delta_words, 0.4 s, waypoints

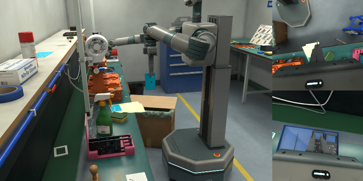R -381 569 2390, -52 85 -7, -14 0 99, 20. L 77 393 1410, 0 100 -1, 12 -1 -99, 0. Base. Camera 632, -1 33 94, 100 3 0

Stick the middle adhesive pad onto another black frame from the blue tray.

R left 15 down 38 tipaway 0 L right 0 open 1 B500500500
